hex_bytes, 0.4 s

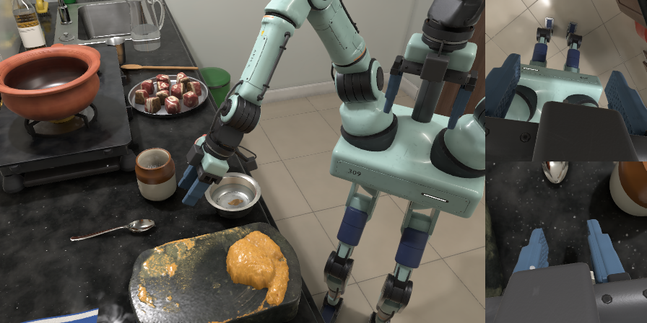R -120 633 666, -53 83 -15, -28 -1 96, 45. L 306 371 591, 0 100 0, -89 0 46, 94. Camera 719, 0 63 77, 100 0 0

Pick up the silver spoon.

B5C7BAB5179F83788C85B800800800800800800000
